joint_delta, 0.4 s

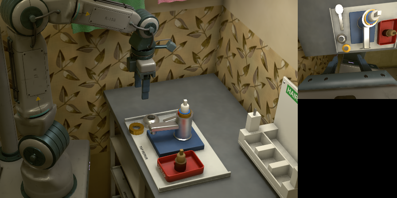R joints 21 -8 50 119 7 67 11, 338 194 1013, -1 0 -100, 27 -96 0, 59. Torso joints 410. Camera 268 -1086 1853, 6 82 -56, 100 -5 3

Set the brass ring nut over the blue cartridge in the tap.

R478587547609427333601500
